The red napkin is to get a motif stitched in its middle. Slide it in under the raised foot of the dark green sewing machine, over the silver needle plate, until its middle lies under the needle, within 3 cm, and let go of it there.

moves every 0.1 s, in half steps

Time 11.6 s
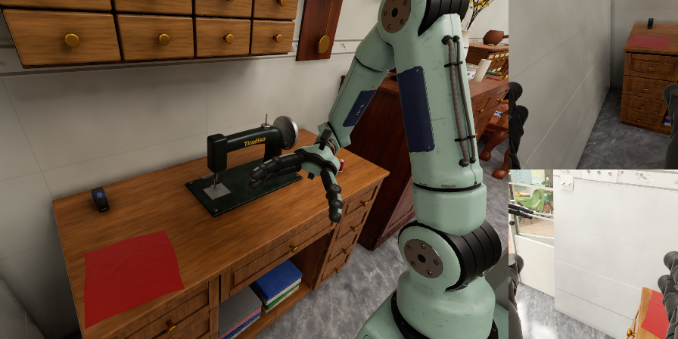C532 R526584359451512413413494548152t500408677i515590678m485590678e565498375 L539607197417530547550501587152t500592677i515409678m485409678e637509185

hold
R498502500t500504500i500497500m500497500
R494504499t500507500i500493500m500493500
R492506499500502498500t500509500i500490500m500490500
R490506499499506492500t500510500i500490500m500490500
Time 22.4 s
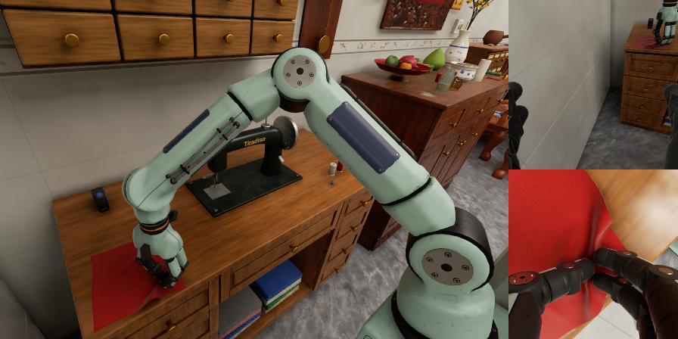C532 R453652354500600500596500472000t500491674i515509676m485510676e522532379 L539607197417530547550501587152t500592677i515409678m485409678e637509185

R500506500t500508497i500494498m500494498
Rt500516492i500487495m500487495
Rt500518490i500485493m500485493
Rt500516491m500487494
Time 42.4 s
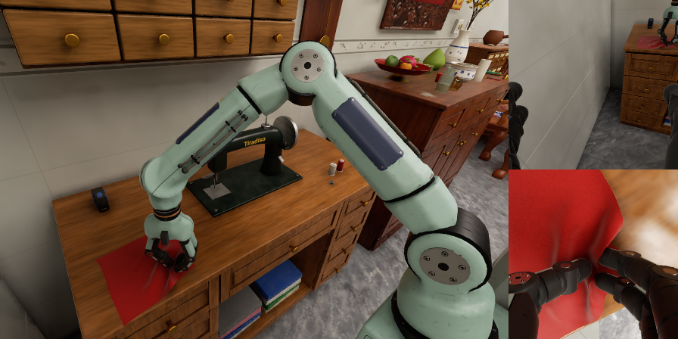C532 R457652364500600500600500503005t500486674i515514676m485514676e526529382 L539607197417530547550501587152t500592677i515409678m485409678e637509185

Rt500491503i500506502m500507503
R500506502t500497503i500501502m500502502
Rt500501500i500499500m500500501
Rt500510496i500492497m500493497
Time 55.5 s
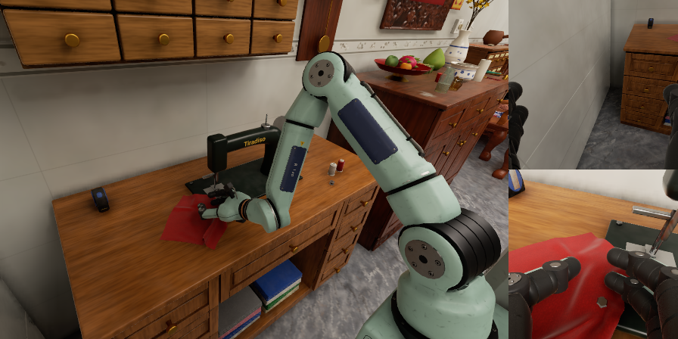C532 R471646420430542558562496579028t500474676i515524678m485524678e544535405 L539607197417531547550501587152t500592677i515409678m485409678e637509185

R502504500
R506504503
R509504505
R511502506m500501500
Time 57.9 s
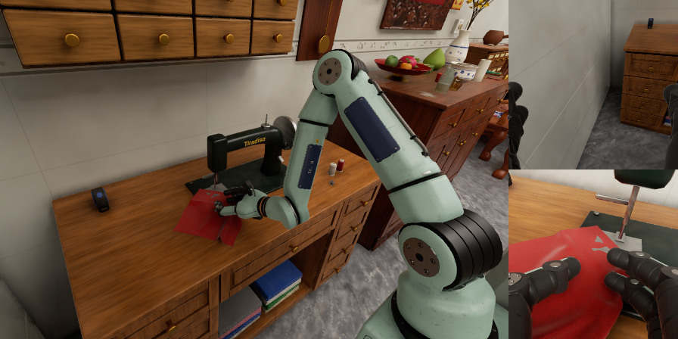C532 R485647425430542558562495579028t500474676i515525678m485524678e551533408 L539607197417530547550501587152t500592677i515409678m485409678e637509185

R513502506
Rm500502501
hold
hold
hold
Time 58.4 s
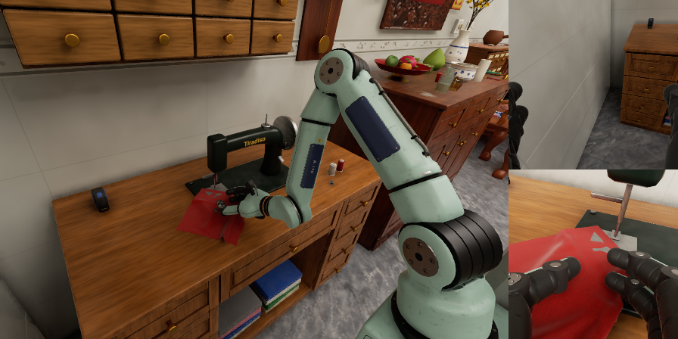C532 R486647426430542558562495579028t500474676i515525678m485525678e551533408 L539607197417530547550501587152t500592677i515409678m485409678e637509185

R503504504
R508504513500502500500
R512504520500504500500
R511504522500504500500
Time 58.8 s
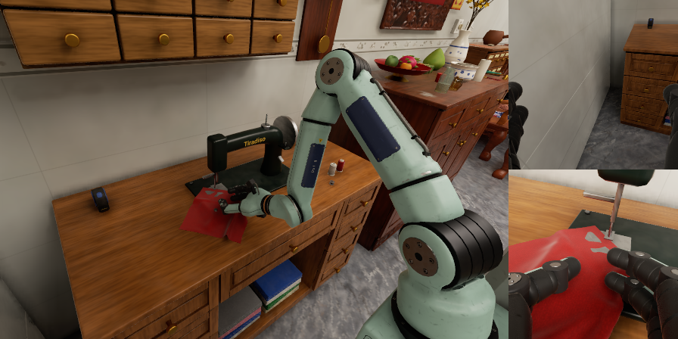C532 R488647429431542559563495578028t500474676i515525678m485524678e552533408 L539607197417530547550501587152t500592677i515409678m485409678e637509185

R511502522500504500500
R511502524500504500500
R511502526500504502500
R511502526500504502500
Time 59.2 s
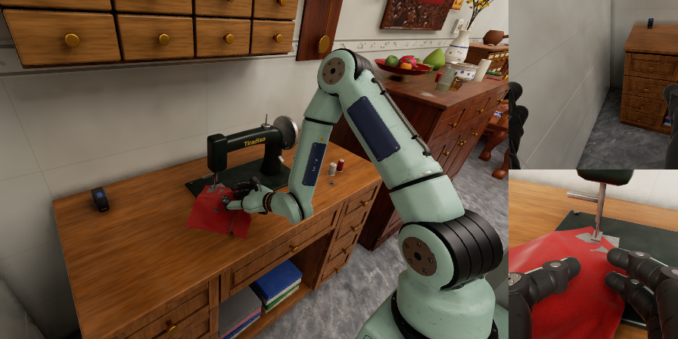C532 R490647433432541561565495576028t500474676i515525678m485525678e553533409 L539607197417531547550501587152t500592677i515409678m485409678e637509185

R511502526502504500500
R510502528502504500500
R508502529500504502500
R508502529500504502500
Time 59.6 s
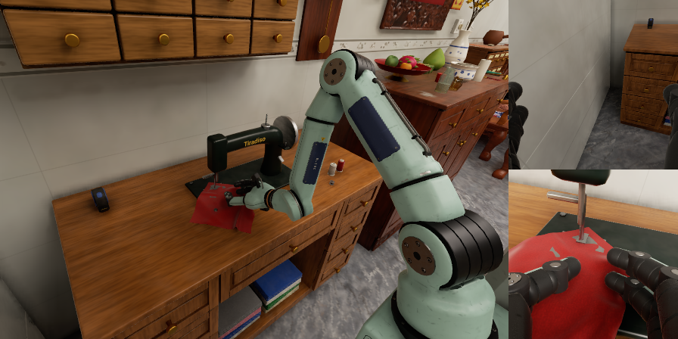C532 R492647439433540563567495574028t500474676i515525678m485525678e555533410 L539607197417530547550501587152t500592677i515409678m485409678e637509185

R507502527502504502500
R507502527502504500500
R506502529500506500500
R506502529500506502500
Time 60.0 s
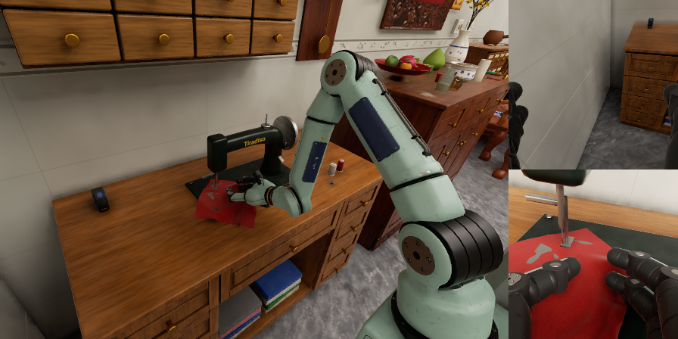C532 R493647445435539566570495572028t500474676i515525678m485525678e556534410 L539607197417530547550501587152t500592677i515409678m485409678e637509185

R506502529m500501500
R506502531502504500500
R506502533502506500500
R504502533
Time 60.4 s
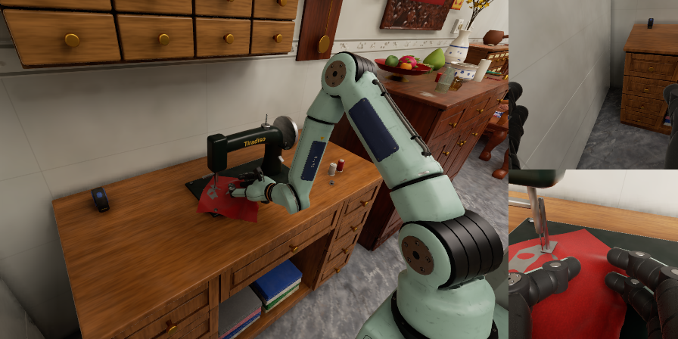C532 R494647452437537568572494569028t500474676i515525678m485525678e557534411 L539607197417531547550501587152t500592677i515409678m485409678e637509185

R504502533500504502500m500501501
R502502533500504502500
R502502533502504502500
R502502533502504502500
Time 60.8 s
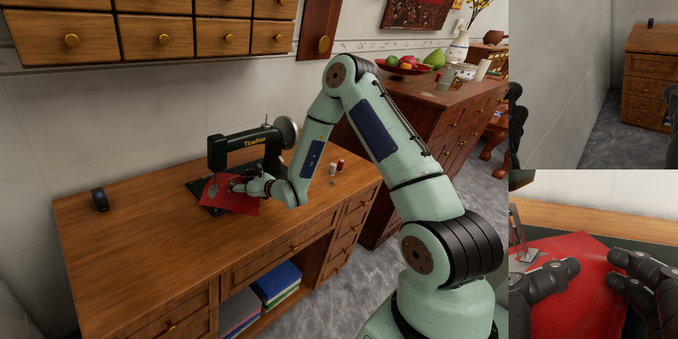C532 R495647459439536570574494567028t500474676i515525678m485525678e557535412 L539607197417531547550501587152t500592677i515409678m485409678e637509185

R502500533500504500500
R500500534500504500500
R500500534500504502500
R500500534500504502500
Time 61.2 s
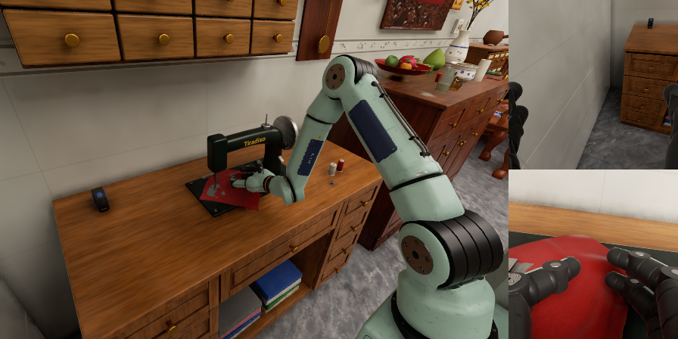C532 R495647466440535572576495565028t500474676i515525678m485525679e558536413 L539607197417531547550501587152t500592677i515409678m485409678e637509185

R498500532500504500500
R498500530502504500500
R497500522
Rm500500499
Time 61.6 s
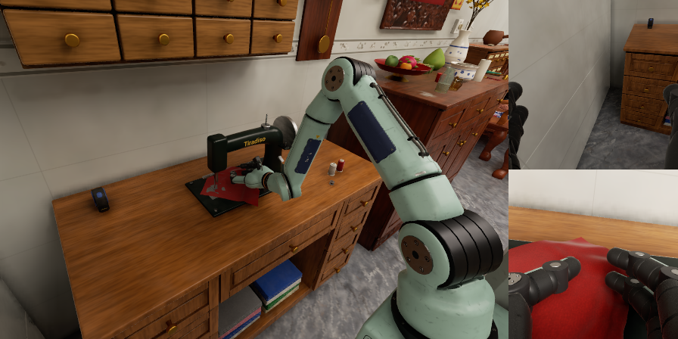C532 R494647471442535574577494564028t500474676i515525678m485525679e558537414 L539607197417531547550501587152t500592677i515409678m485409678e637509185

R500500502
hold
hold
R503492492
R506486483500498500500e492482485
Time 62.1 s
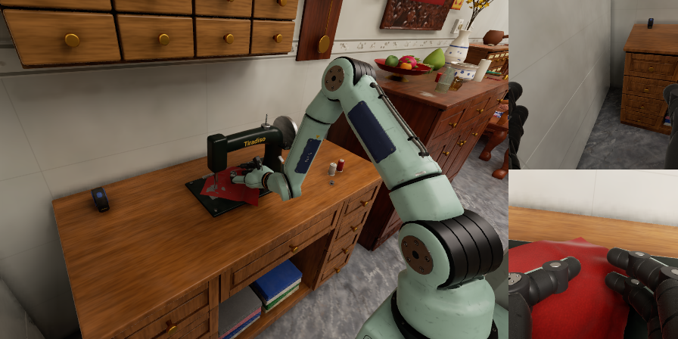C532 R494647471442535574577494564028t500474676i515525678m485525678e558537413 L539607197417531547550501587152t500592677i515409678m485409678e637509185

R507484477e484478480
R504488472498498500500e488480482
R504492468498498500500e496486487
R501492464500496500500
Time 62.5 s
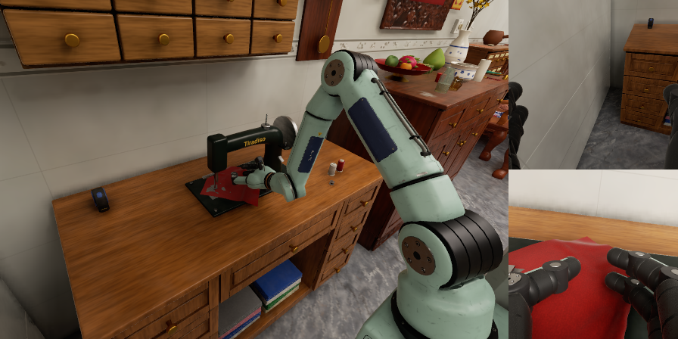C532 R496644465441535572576495565028t500474676i515525678m485525678e556532410 L539607197417531547550501587152t500592677i515409678m485409678e637509185

R497494461500496500500
R495496461500496500500
R491496459
R489498458498498500500
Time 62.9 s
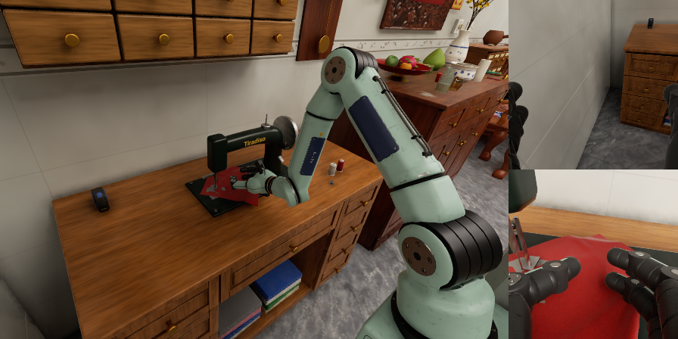C532 R495643457439535571574495567028t500474676i515525678m485525678e555531408 L539607197417531547550501587152t500592677i515409678m485409678e637509185

R485500460498496500500
R485500462
R481502463500496500500
R478504467
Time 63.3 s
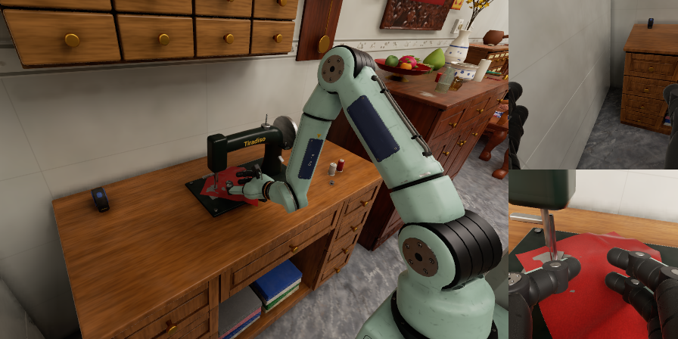C532 R491643448437536569573495569028t500474676i515525678m485525678e552531407 L539607197417531547550501587152t500592677i515409678m485409678e637509185

R478504471500496500500
R479504475
R479506477498496500500
R481508479
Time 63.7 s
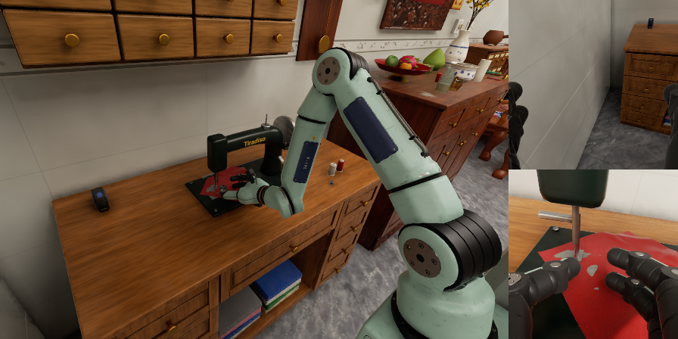C532 R486644442436537567571496570028t500474676i515525678m485525678e549532406 L539607197417531547550501587152t500592677i515409678m485409678e637509185

R484510486
R485510490500498500500
R491508493
hold
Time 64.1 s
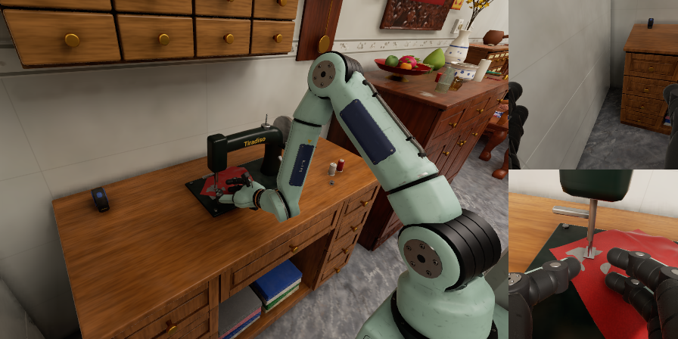C532 R484646440435537566570496571028t500474676i515525678m485525678e547534406 L539607197417531547550501587152t500592677i515409678m485409678e637509185

hold
hold
R500502502500500498500
R500506502
R500506500
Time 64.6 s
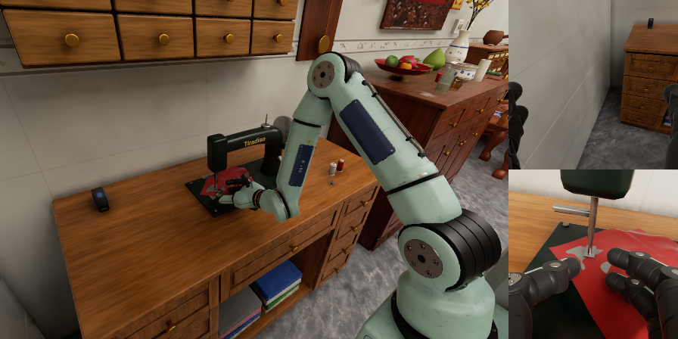C532 R484647440435537566570495571028t500474676i515525678m485525678e547535406 L539607197417531547550501587152t500592677i515409678m485409678e637509185

R500506500
R497504496
R490504487
R484504480m500499501
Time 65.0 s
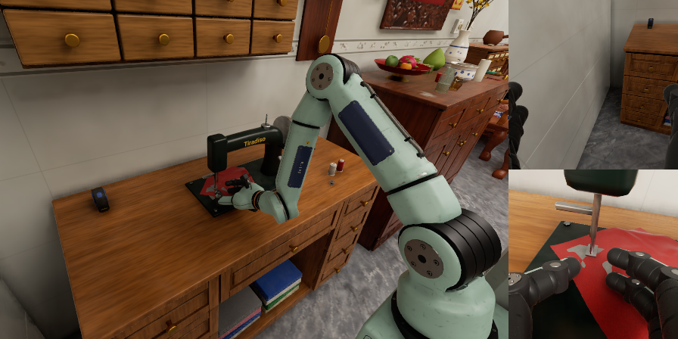C532 R483647439435537566570495571028t500474676i515525678m485526678e546536407 L539607197417531547550501587152t500592677i515409678m485409678e637509185

R481504477
R481504477m500497500
R481504477m500496499
R483504480m500496499
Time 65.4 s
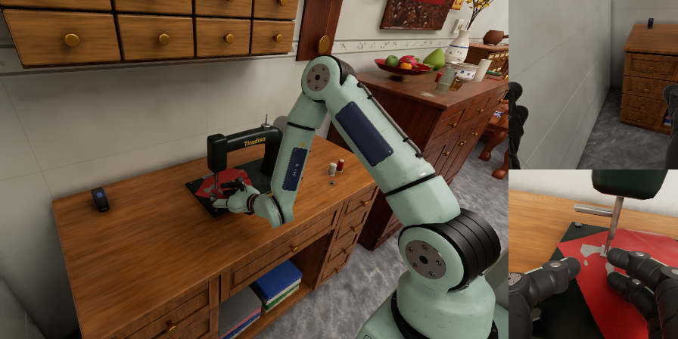C532 R479647435435537567570494571029t500474676i515525678m485527679e543536405 L539607197417531547550501587152t500592677i515409678m485409678e637509185

R482504482m500496499
R482504484498500500500m500496499
R482504484
R482504485m500496499
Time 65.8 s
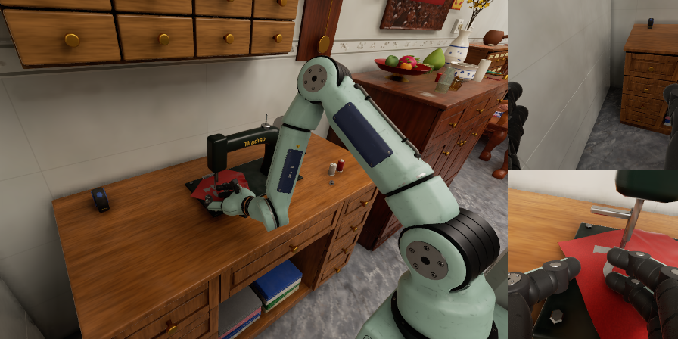C532 R475647432435537567570494571028t500474676i515525678m485526678e541537404 L539607197417531547550501587152t500592677i515409678m485409678e637509185

R482504485m500496499
R480504485m500496499
R480502485
R481502487
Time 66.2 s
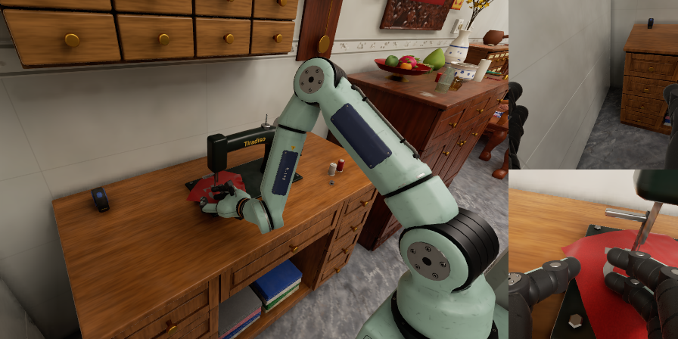C532 R472647429435537567570494571028t500474676i515525678m485524678e539537403 L539607197417530547550501587152t500592677i515409678m485409678e637509185

R483502490m500497500
R483504492
R483504492
R483504494m500499500
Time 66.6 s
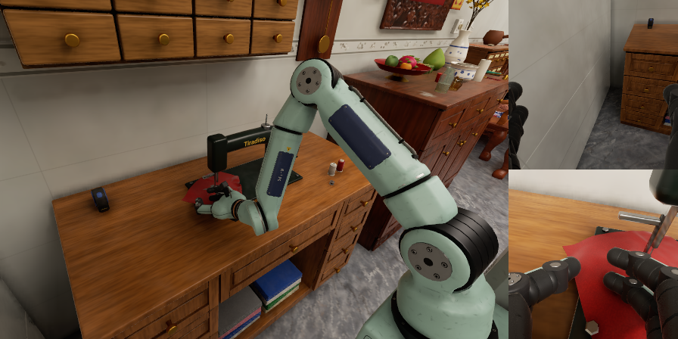C532 R468647427435537566570494571027t500474676i515525678m485523678e537538402 L539607197417530547550501587152t500592677i515409678m485409678e637509185

R483504494
R483504494m500499500
R482504496
R486504496m500500499
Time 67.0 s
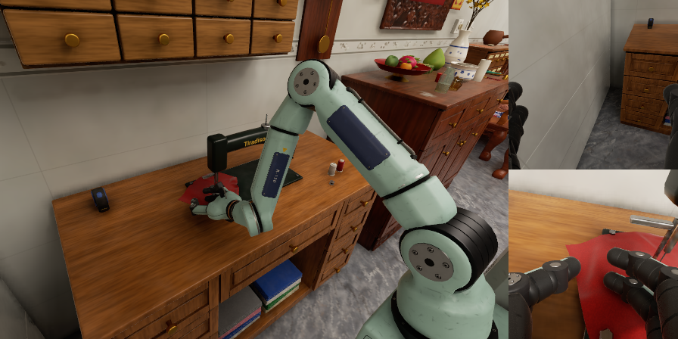C532 R464647426435537566570494571027t500474676i515525678m485523678e535539401 L539607197417530547550501587152t500592677i515409678m485409678e637509185

Rm500501500
hold
hold
R507490493
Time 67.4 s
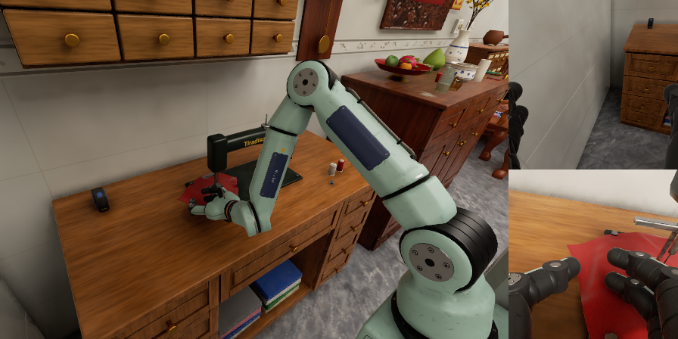C532 R464647426435537566570494571028t500474676i515525678m485524678e535539400 L539607197417530547550501587152t500592677i515409678m485409678e637509185

R516478484
R532466470496498497500
R548460458493498495500t500498500i500502500m500502500
R559452451489496492500t500495500i500505500m500505500
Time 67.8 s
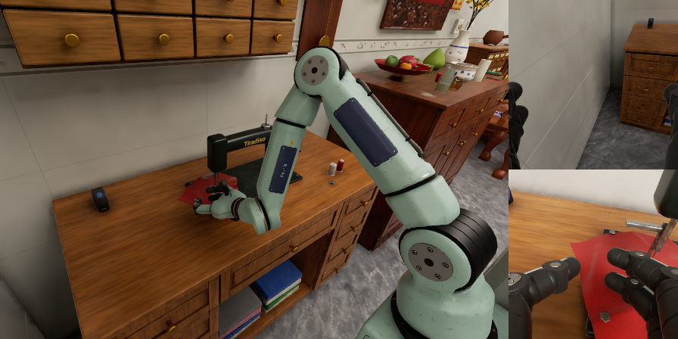C532 R470641420435541565569495572028t500474676i515525678m485524678e538530396 L539607197417531547550501587152t500592677i515409678m485409678e637509185

R563448452487496490500t500491500i500508500m500509500e553408450
R560444461487496490500t500490500i500510500m500511500e564408446
R553446469487496490500t500489500i500511500m500511500
R541454477489496491500t500489500i500512500m500511500
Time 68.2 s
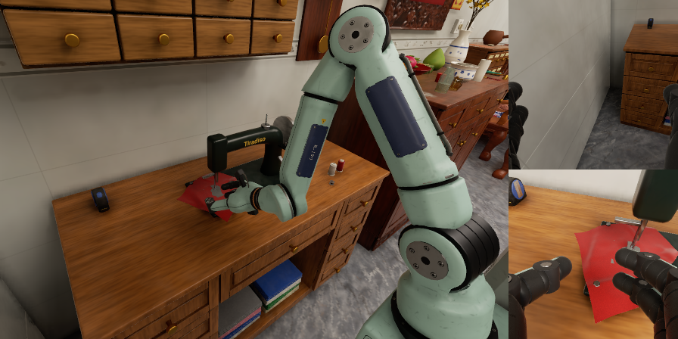C532 R483630411436550558567498575051t500462677i515536678m485536678e550510385 L539607197417530547550501587152t500592677i515409678m485409678e637509185

R522472487t500491500i500510500m500510500
Rt500494500
hold
Rm500501500
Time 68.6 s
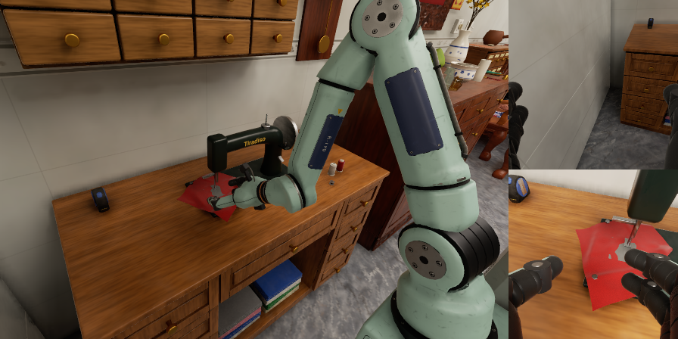C532 R485627409437553556566498575069t500454677i515545678m485545678e554505379 L539607197417531547550501587152t500592677i515409678m485409678e637509185

hold
hold
hold
hold
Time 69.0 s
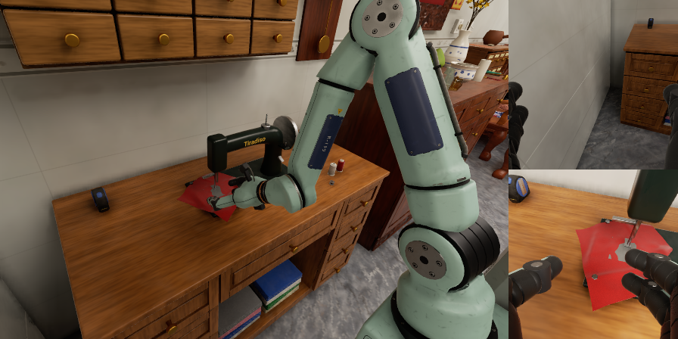C532 R485627409437553556566498575070t500453677i515545678m485545678e554505379 L539607197417531547550501587152t500592677i515409678m485409678e637509185

hold
hold
hold
hold
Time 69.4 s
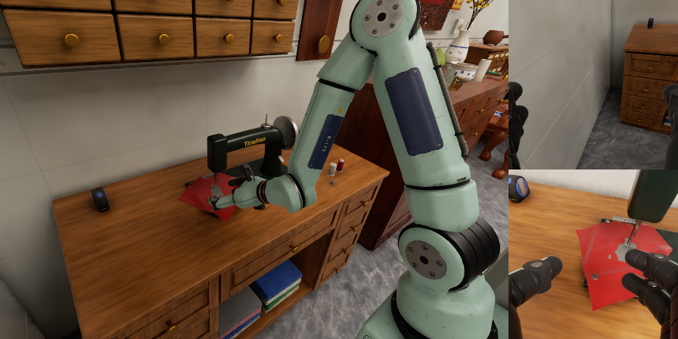C532 R485627409437553557566498575070t500453677i515545678m485545678e554505379 L539607197417531547550501587152t500592677i515409678m485409678e637509185

hold
hold
hold
hold
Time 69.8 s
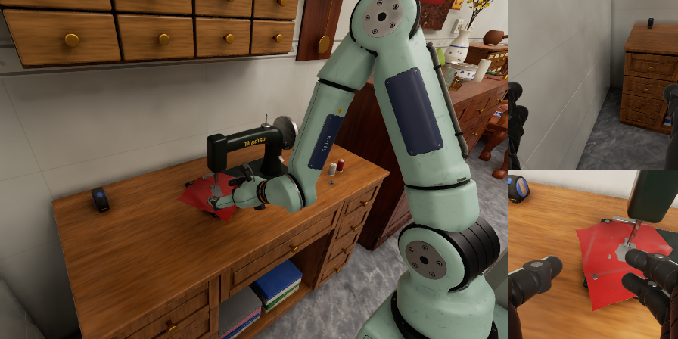C532 R485627409437553557566498575070t500453677i515545678m485545678e554505379 L539607197417531547550501587152t500592677i515409678m485409678e637509185

done
